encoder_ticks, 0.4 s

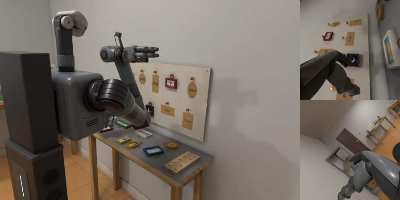R joints 51 0 -21 131 -116 -111 85, 288 -259 571, 63 -78 0, -78 -63 0, 96, tips 17 -10 123, 29 104 124, 6 104 124, -13 40 66. L joints 1 24 -23 98 -68 4 39, 617 105 138, 92 2 -39, -23 83 -50, 74, tips 17 -2 124, 28 -92 125, 6 -92 125, -13 -40 67. Torso joints 588. Base. Camera -431 -726 596, 80 54 -26, 56 -83 2
2626,2046,1814,3533,724,786,3014,96,17,-10,123,29,104,124,6,104,124,-13,40,66,2063,2318,1786,3164,1278,2094,2497,74,17,-2,124,28,-92,125,6,-92,125,-13,-40,67,588,0,0,2048

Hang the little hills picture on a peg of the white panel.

2626,2046,1814,3533,725,786,3014,96,17,-11,123,29,104,124,6,105,124,-13,40,66,2152,2560,1638,3204,1472,1886,2696,74,17,-1,124,28,-91,125,6,-92,125,-13,-40,66,588,0,0,2048
